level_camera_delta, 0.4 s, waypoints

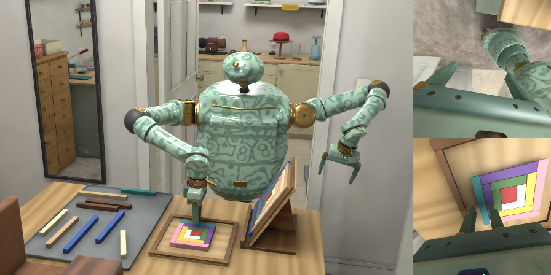R -19 757 1329, 0 100 0, -19 -1 -98, 28. L 512 695 1556, -13 96 23, -94 -19 26, 110. Base. Camera 806, 1 33 94, 100 -2 0

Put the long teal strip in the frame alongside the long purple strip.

R395482605500500500500 L500500500 B500500500
